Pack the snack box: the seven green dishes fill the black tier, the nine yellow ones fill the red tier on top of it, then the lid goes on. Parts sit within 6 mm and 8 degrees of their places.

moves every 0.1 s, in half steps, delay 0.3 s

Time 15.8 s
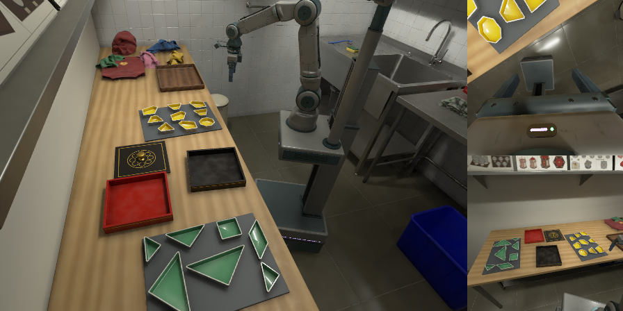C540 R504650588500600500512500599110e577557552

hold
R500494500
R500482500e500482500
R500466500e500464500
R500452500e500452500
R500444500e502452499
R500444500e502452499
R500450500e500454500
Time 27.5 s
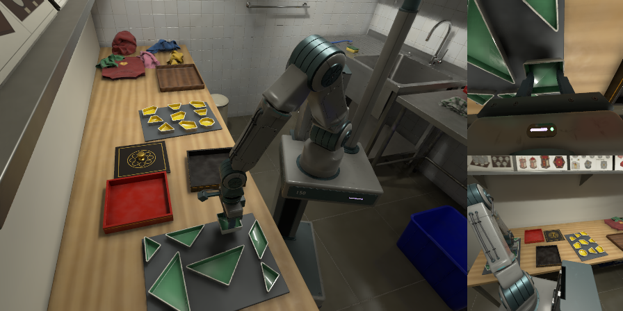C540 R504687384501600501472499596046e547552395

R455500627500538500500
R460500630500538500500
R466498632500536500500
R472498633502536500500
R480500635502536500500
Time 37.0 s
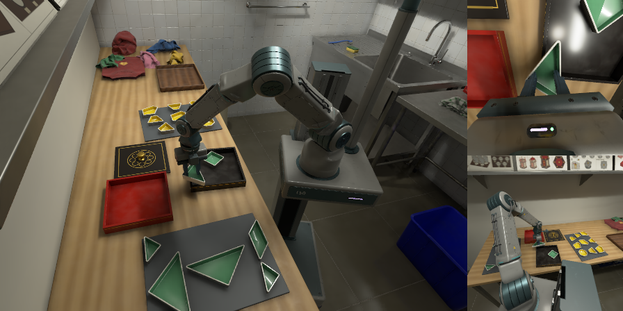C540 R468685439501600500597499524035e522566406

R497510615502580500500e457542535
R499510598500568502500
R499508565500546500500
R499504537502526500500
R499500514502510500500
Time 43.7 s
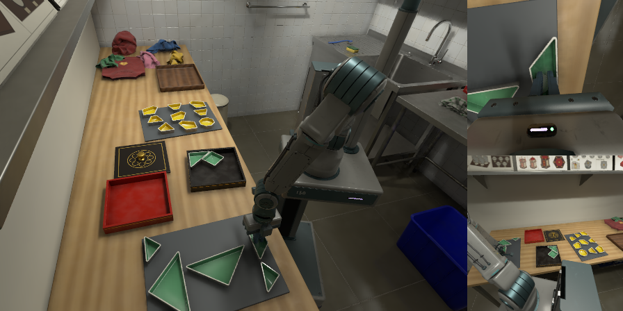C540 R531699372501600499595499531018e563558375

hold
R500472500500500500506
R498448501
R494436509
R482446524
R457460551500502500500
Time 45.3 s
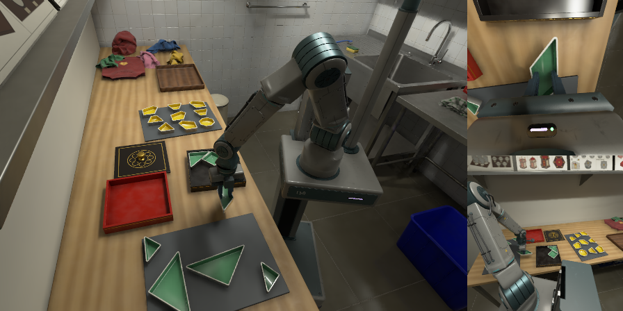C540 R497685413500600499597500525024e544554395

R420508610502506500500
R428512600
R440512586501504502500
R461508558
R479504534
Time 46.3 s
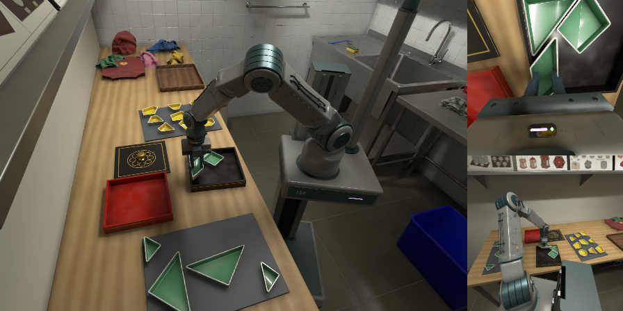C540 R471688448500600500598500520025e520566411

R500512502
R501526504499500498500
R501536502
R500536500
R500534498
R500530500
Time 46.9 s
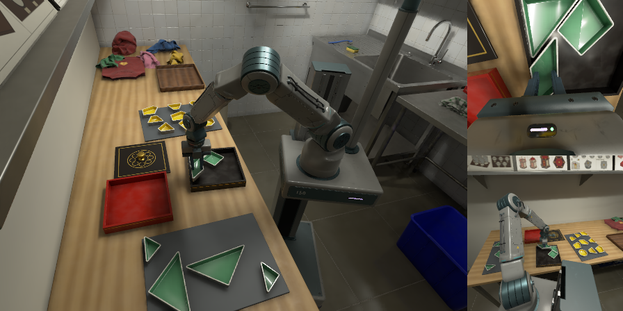C540 R471692449501600499598499520025e517569412

R500522500
R500514500
R500508500
hold
hold
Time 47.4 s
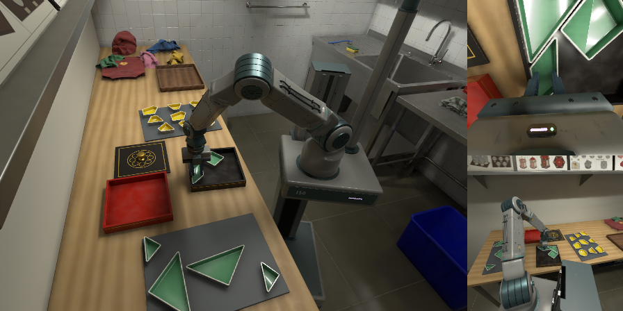C540 R471699448501600499598499520025e514573413

hold
R500502500500500500490
R500502500500500500490
R500502500500500498496
R500500500500500498497
hold
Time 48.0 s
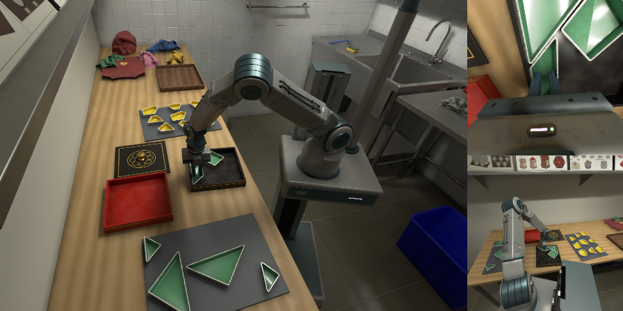C540 R471700448501600499598499520015e514573413

hold
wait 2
R502472500e513486489
R502448499
R500444490500492502500
R500462475500482500500
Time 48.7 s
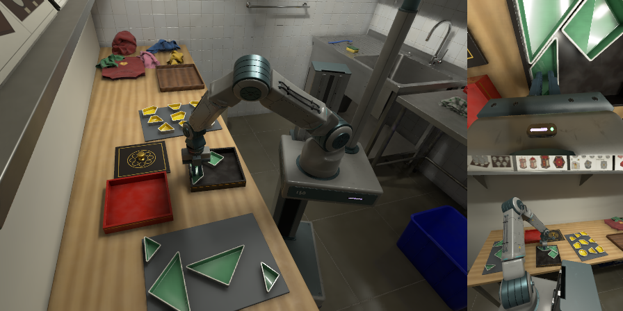C540 R471698449502600499598498520012e514573412

R495478445500456500500
R492486414500432500510
R491492391500416500500
R493496385500410498510
R491500383500406500500
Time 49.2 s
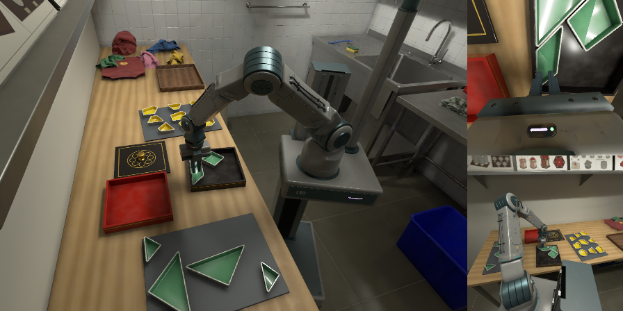C540 R471689439501600499589499546021e521566408

R491500383500406500510
R491500383500406500500
R491500383500406500510
R491500383498406500500
R491498383498408500500
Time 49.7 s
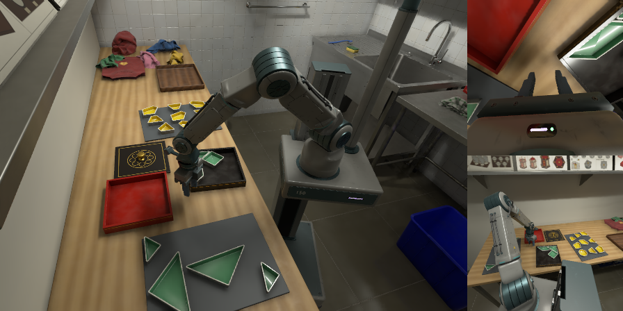C540 R469689410502600501529499596041e526565400

R491500383498408500500
R491500383500408500500
R491500383500406500500
R491500383498406500500
R491500383498406500500
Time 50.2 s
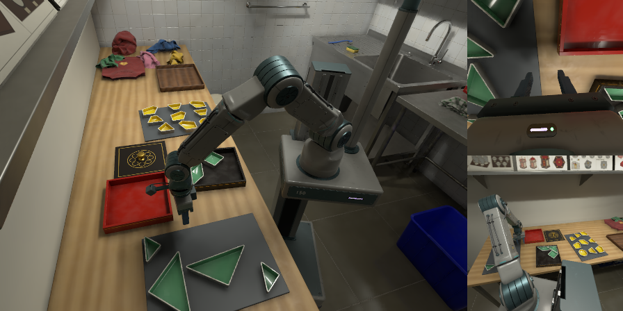C540 R467689380502600501450500587051e527568393

R491502383498408501500
R492506381498408501500
R493510385498408501500
R492512395500416500500
R493512410500428500500
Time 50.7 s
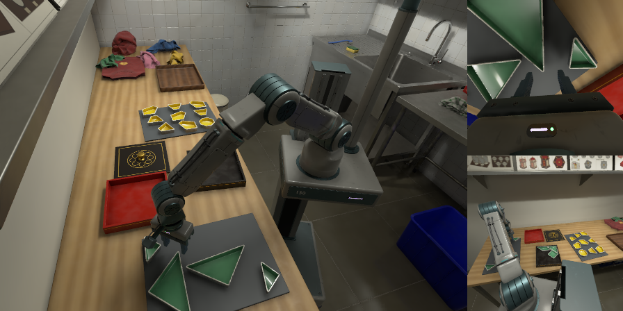C540 R465689351500600501403500523051e525577387

R497508437498452500500
R498504467498474501500
R498500489498490501500
hold
R500502500500500500500
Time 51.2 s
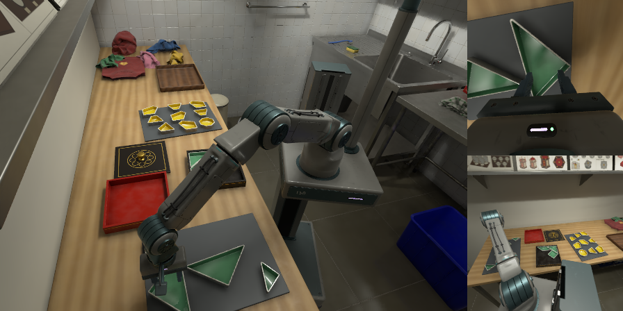C540 R464691332500600500405500470051e521588381

hold
hold
hold
R502512499
R503526497502500500500
R503534497
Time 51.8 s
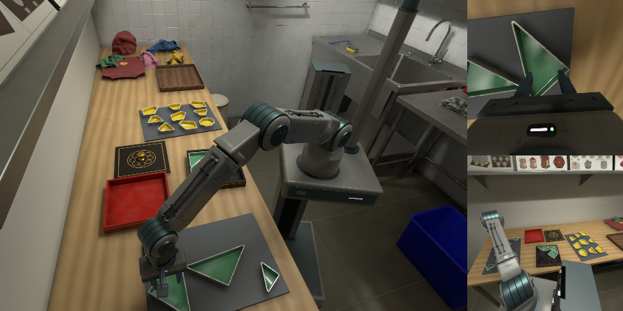C540 R464692331500600500405500469051e521589381

R500532498
R500522500
R500512500500500500516
hold
hold
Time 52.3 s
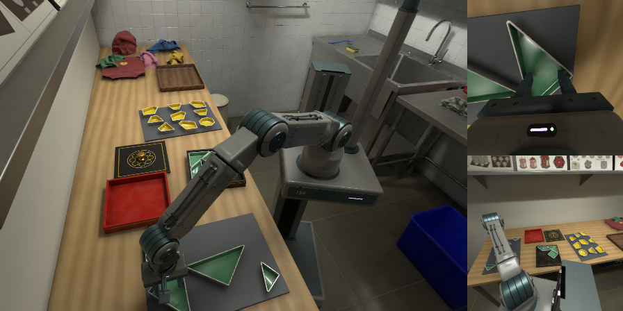C540 R464698331500600501405500469051e521593379

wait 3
R500476500500500500506
R501450502
R502434509498504501500
R508442527498512500500
R514456561500526500500
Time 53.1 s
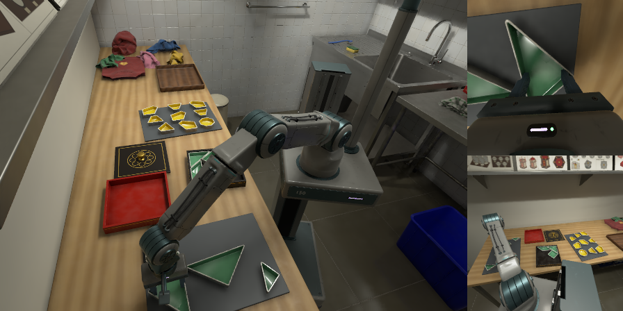C540 R464696331500600501405501468066e521591380

R521470593500538500500
R529482616500548500500e529422542
R531492625500552500500
R533498625500554500500
R533500627500554500500
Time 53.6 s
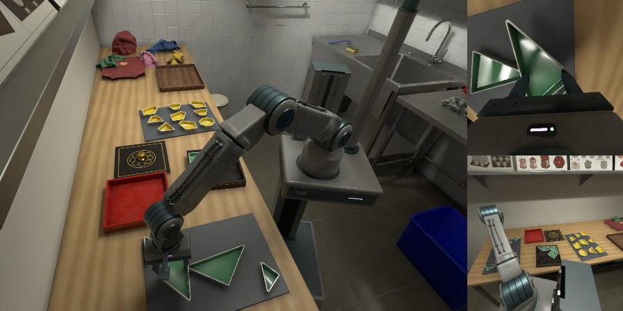C540 R467685344500600500401500488066e526574388

R532498629500554498500
R533500627500554498500
R531500627500554498500
R533500627500554500500
R533498627500554500500
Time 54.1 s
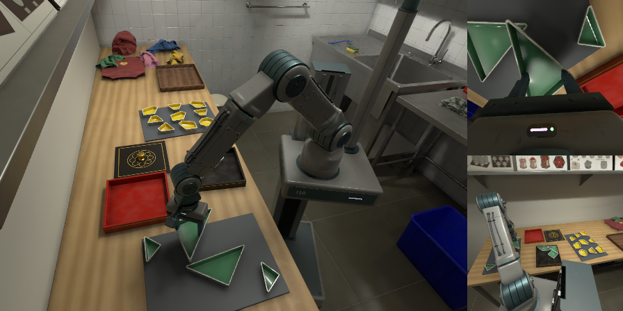C540 R475685376500600500406500534066e531560400

R533498627500554498500
R533498627500552498500
R531500627500552500500
R533500627500554500500
R531500625500552500500
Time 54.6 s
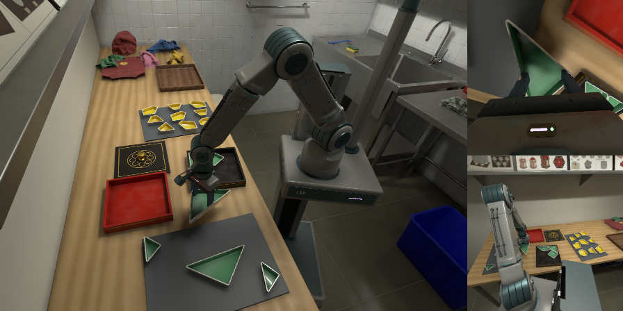C540 R483685408500600500432500573066e533553413

R528500614500548500500
R526500597500542498500
R519500566500528498500
R509500537500514500500
R503500513500506500500
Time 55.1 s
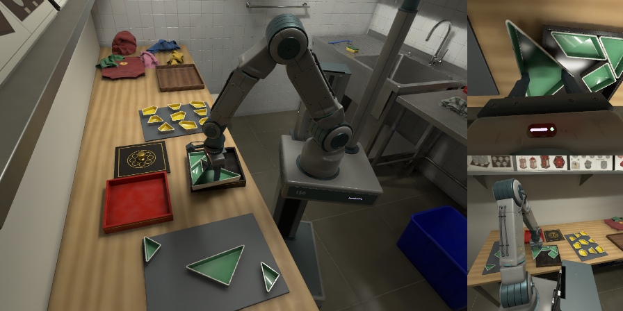C540 R491685438500600500470500595066e533550426

R501500504
hold
hold
hold
R500520498
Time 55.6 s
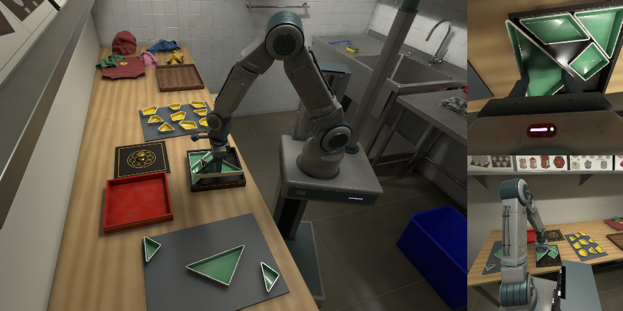C540 R492685445500600500481500598066e533550429

R499540496500498498500
R499550496
R499542498
R502534500
R500530500
R500522500
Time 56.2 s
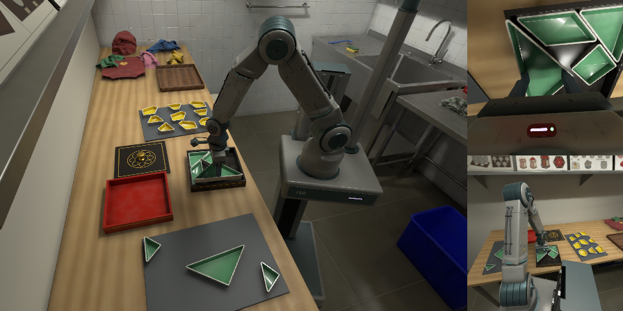C540 R492693444501600500480500598066e526556429

R500514500
R502506500
R500504500
hold
hold
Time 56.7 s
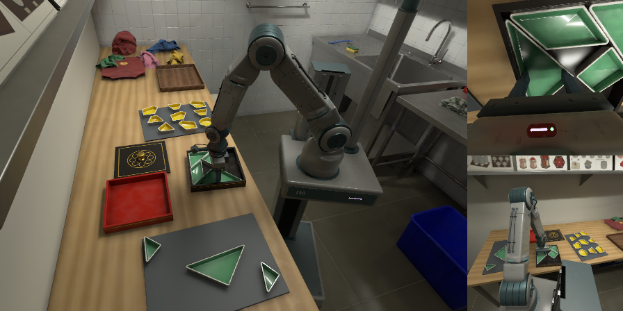C540 R492699444501600500480500598066e522559431

R500502500500500500500
R500502500500500500490
R500502500500500500490
R500502500500500500490
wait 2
R500502500500500500497
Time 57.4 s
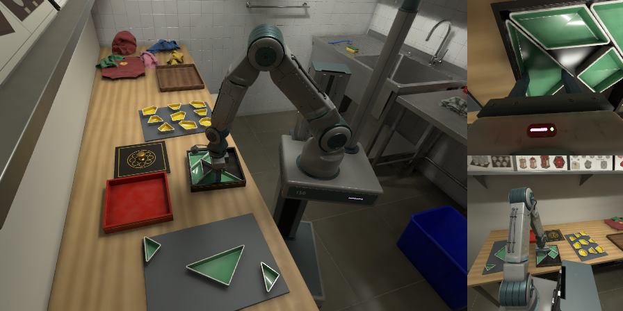C540 R492699444501600500480500598066e522559430

hold
hold
hold
hold
hold
hold
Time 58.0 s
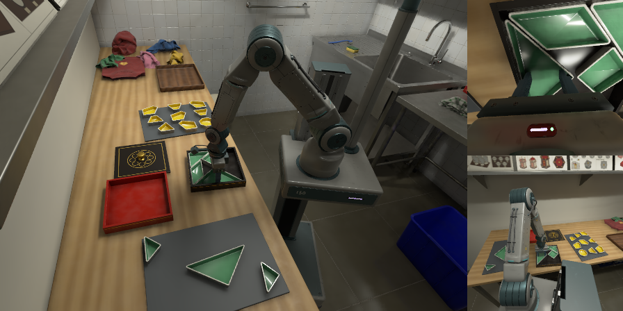C540 R492699444501600500480500598056e522559431

hold
R500474500
R500450498
R501446486
R503464470500498500500
R500480432500496500500
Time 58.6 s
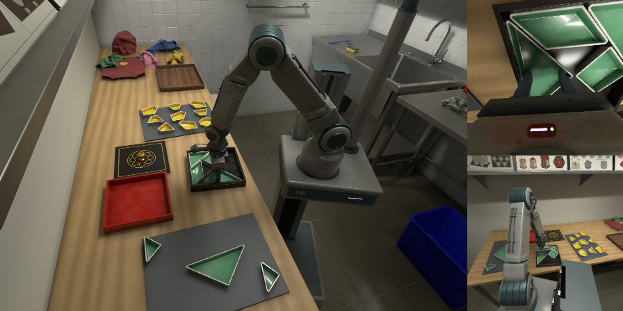C540 R492695444501600500480500598053e526556429

R503486396500494500500
R505492368500492500500
R507498360500492500500
R508500358500492500500
R508500356500492500500
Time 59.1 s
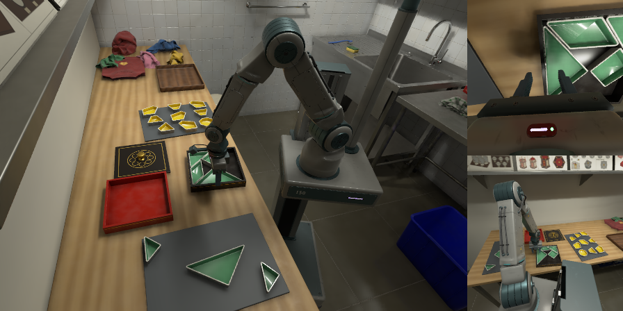C540 R493689426501600500476500597053e533552417

R510500356498492500500
R512500357498490501497
R514500357498490501500e538520421
R515502355500492502500e538526421
R515506355500492500500e533532424
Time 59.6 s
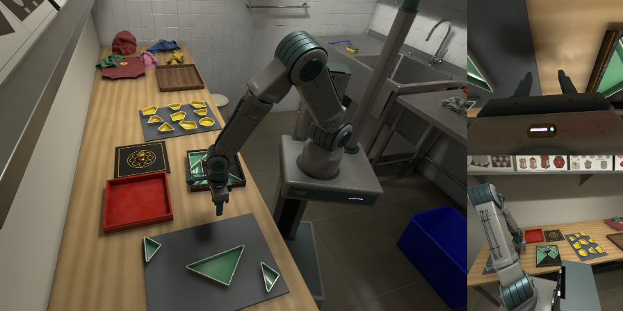C540 R495689390501600500469500595051e540555397

R515510362500492500500
R516512374498492500500
R516512391498494501500
R510508426498496501500
R504504458500496500500
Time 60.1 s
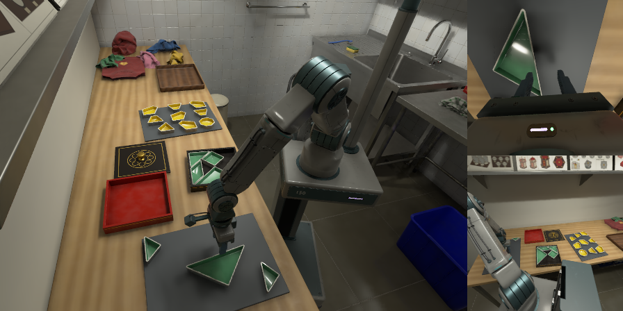C540 R499691355500600501462500593050e549563378

R499502485500498500500
hold
hold
hold
R500512502
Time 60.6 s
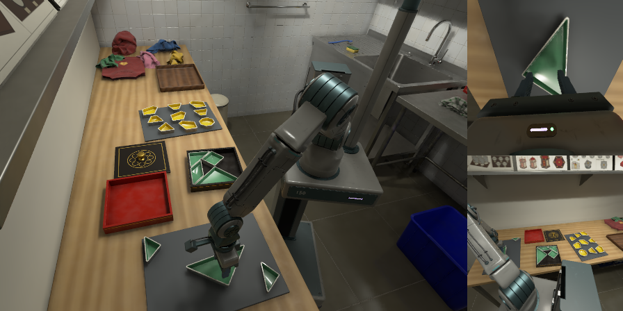C540 R501692345500600500460500592050e551567373

R500524502
R497532503
R498530501
R500522502
R500514500500500500517
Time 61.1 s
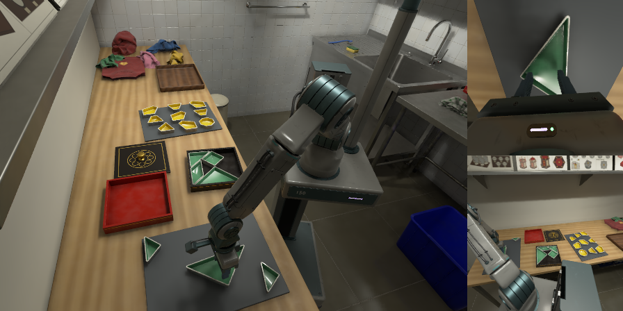C540 R501696345500600500460500592050e549569372

hold
hold
hold
hold
hold
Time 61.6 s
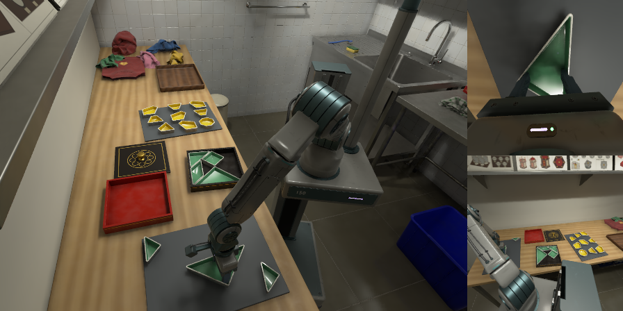C540 R500699345500600500460500592064e548571371

R500474500500500500506
R500448502
R500434510500504500500
R499444529500512500500
R496458561500526500500
R493472595500542500500
R492484619500552500500
R494494628500556500500
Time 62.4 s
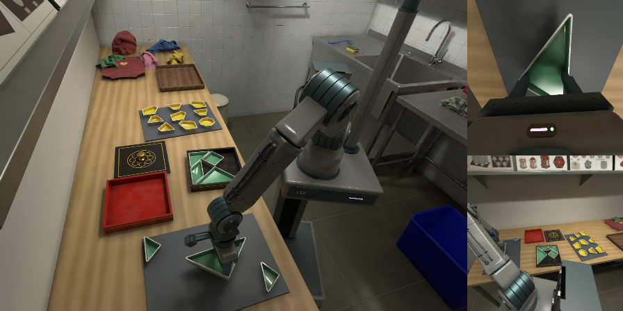C540 R500688349500600500465500594065e552562377

R496498629500556498500
R497500631500556500500
R499500631502556500500
R501500632502556500500
R501498630500556500500
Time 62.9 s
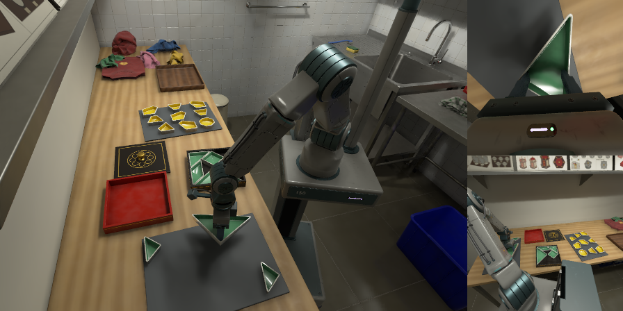C540 R499685378500600500510500599065e549554389

R503498630500556500500
R505498631500556500500
R508500629500556498500
R508500629500556500500e471500544
R510502630500556500500e468504546
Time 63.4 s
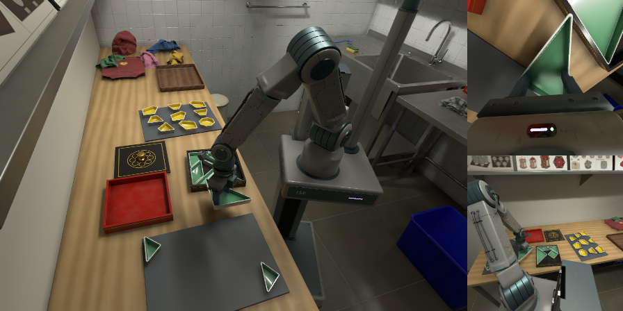C540 R499685411500600500556500583065e543551402

R512506628502556500500e464506553
R514508627502556500500e461510558
R515510617500552500500e462514555
R515510600500544500500e466516547
R510508568500528500500e475512533
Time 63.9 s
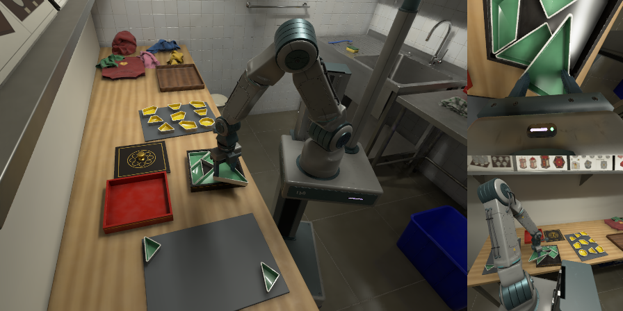C540 R501686443500600500588500547065e534552415

R505504538502516500500e486506517
R503502515e494504507
Re498502501
hold
hold
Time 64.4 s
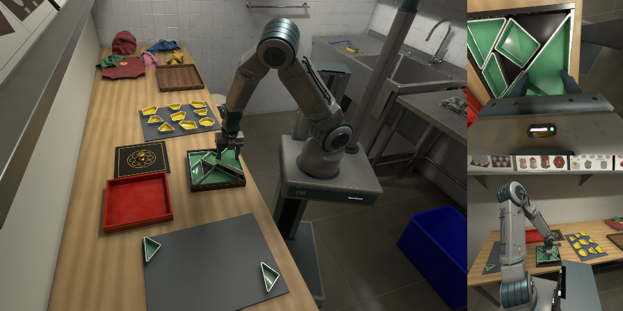C540 R503688462500600500598500520065e529554423

hold
R500512498499502498500
R502524499
R502536500
R500536500
R500534500
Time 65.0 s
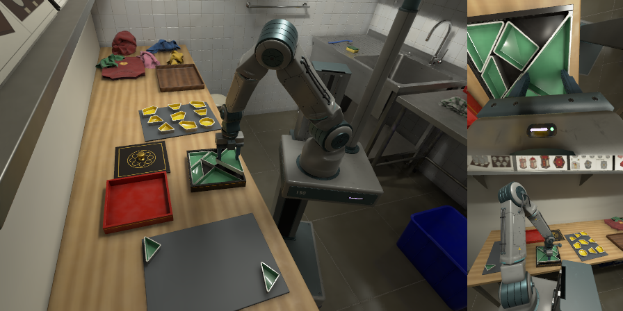C540 R503690462501600500598499519065e526556424

R500530500
R500522500
R500514500
R500508498
hold
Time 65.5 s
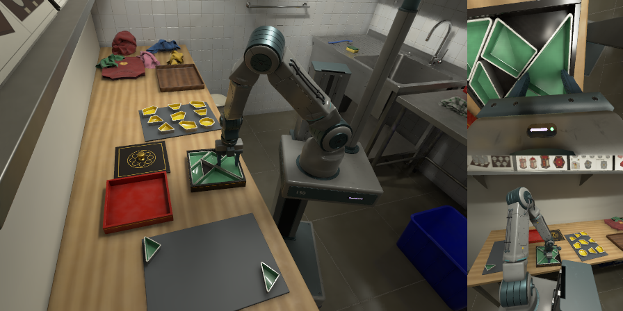C540 R504698462501600500598499519065e521561428

R500502500
R500502500500500500490
R500502500500500500490
hold
hold
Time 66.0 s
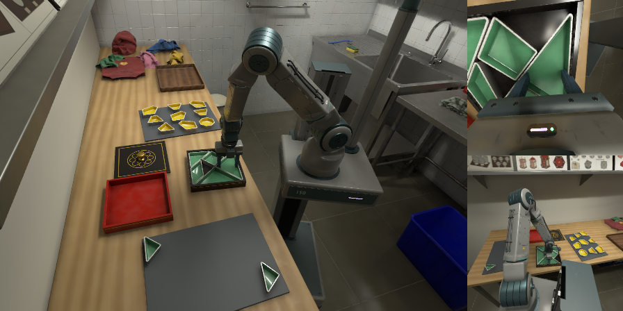C540 R504699462501600500598499519062e520561428

hold
hold
R500472500500500500497
R500448498
R499446487500492500500
R498464473500482498500
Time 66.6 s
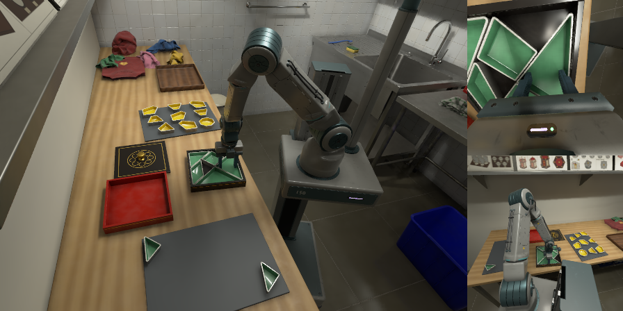C540 R504699462501600500598499519055e520561428

R490478440500458498500
R488486405500436498487
R490494380500420500500
R492498372500414500487
R497500370498412500500
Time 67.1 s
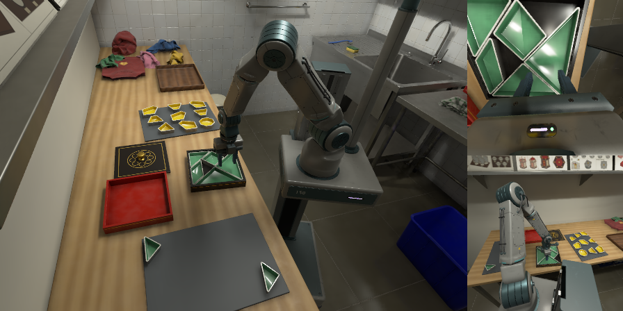C540 R502689451501600500590499544039e530554418

R501498369498412500487
R509500368500412500500
R515500370500412500487
R521500369500412500500
R525498372498412500500
